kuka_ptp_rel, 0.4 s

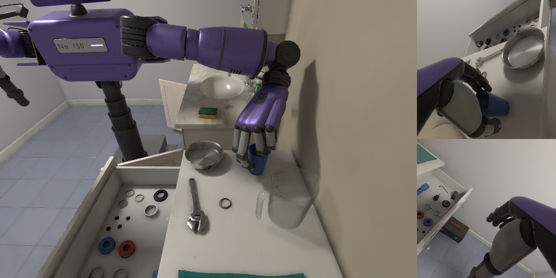R joints 113 11 -79 93 70 -97 78, 763 52 1133, 0 0 -100, 100 0 0, 168, tips 26 -19 216, 37 182 218, 7 183 219, -22 184 213, -49 181 180. L joints 111 7 99 89 -69 -100 -142, 696 837 922, 18 18 -97, -72 70 0, 81, tips 26 -28 218, 41 -135 219, 11 -135 220, -17 -70 116, -38 -68 104. Torso joints 341. Camera 1263 706 1428, -79 -6 -60, -5 100 -4

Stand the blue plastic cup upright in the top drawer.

L: GRIP(63.7)
L: SET_thumb({thumb_x 0.0, thumb_y -7.9, thumb_z 0.0})
L: SET_index({index_x 0.0, index_y 10.3, index_z 0.0})
L: SET_middle({middle_x 0.0, middle_y 6.5, middle_z 0.1})
